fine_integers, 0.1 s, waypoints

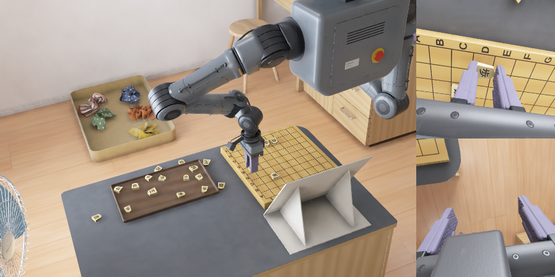R 376 -168 194, 25 21 -95, 97 -3 25, 94. L 142 249 76, 0 0 -100, 100 -8 0, 26. Base. Camera -1150 994 1305, 74 -33 -59, -45 -89 -7
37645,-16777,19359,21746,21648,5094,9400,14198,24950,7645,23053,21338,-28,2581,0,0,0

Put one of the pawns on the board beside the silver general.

37675,-16850,19343,21825,21574,5072,9400,10480,21684,6950,22960,21438,-28,1889,-1,-4,-2
